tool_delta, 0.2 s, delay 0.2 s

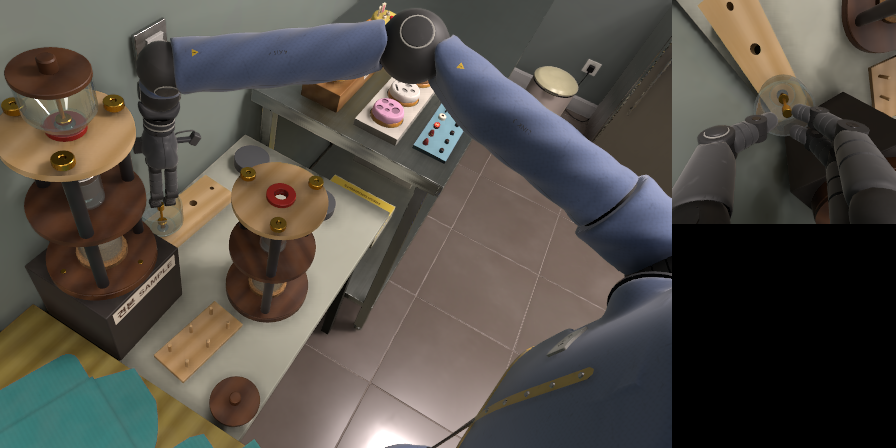R -234 909 763, -6 99 -10, 41 -7 -91, 17, tips 0 -20 177, 15 19 178, -15 19 178. Camera 1816, 14 77 62, 98 -18 0

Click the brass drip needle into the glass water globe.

R500506499500500500512t500491500i500508500m500508500
